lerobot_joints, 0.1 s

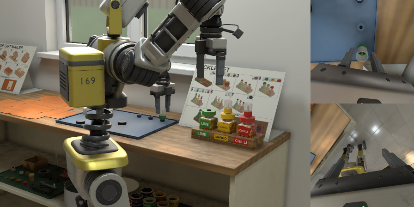R joints -17 130 48 130 -46 82 -120, 279 -197 1180, 0 0 -100, 0 -100 0, 110. L joints 68 76 -83 86 -94 76 -61, 413 479 910, 0 0 -100, 95 33 0, 47. Torso joints 471. Base. Camera -405 -1454 1427, 37 90 -23, 93 -37 1
{"right_j1.pos": -17.5, "right_j2.pos": 130.4, "right_j3.pos": 48.0, "right_j4.pos": 130.3, "right_j5.pos": -45.8, "right_j6.pos": 81.8, "right_j7.pos": -119.6, "right_grip.pos": 100, "left_j1.pos": 68.0, "left_j2.pos": 76.1, "left_j3.pos": -82.8, "left_j4.pos": 85.5, "left_j5.pos": -94.1, "left_j6.pos": 75.5, "left_j7.pos": -61.4, "left_grip.pos": 42, "t1.pos": 470.7, "forward.pos": 0.0, "left.pos": 0.0, "turn_left.pos": 0.0}

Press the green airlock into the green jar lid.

{"right_j1.pos": -17.5, "right_j2.pos": 130.4, "right_j3.pos": 48.0, "right_j4.pos": 130.3, "right_j5.pos": -45.8, "right_j6.pos": 81.8, "right_j7.pos": -119.6, "right_grip.pos": 100, "left_j1.pos": 68.0, "left_j2.pos": 76.1, "left_j3.pos": -82.8, "left_j4.pos": 85.5, "left_j5.pos": -94.1, "left_j6.pos": 75.5, "left_j7.pos": -61.4, "left_grip.pos": 20, "t1.pos": 470.7, "forward.pos": -0.1, "left.pos": 0.0, "turn_left.pos": 0.0}
